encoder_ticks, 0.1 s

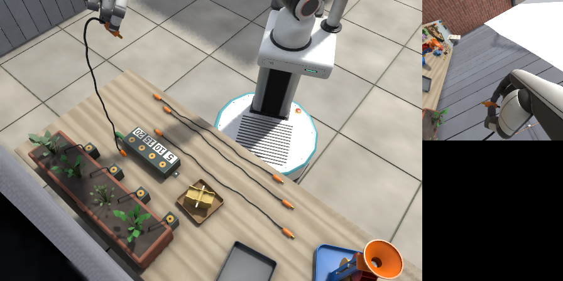R joints 52 34 48 -84 -92 104, 682 -410 617, 64 -4 -77, 62 62 48, 1, tips 24 49 155, 26 78 157, 9 64 89, -14 61 79, -31 59 72. Torso joints 585. Base. Camera 1199 -40 1086, -53 -13 -83, -26 96 1
2643,2430,2597,1090,997,3232,1,24,49,155,26,78,157,9,64,89,-14,61,79,-31,59,72,585,0,0,2048

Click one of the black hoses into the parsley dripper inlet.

2643,2428,2600,1090,997,3232,0,26,65,147,29,63,148,9,64,89,-15,61,79,-30,59,72,585,0,0,2048
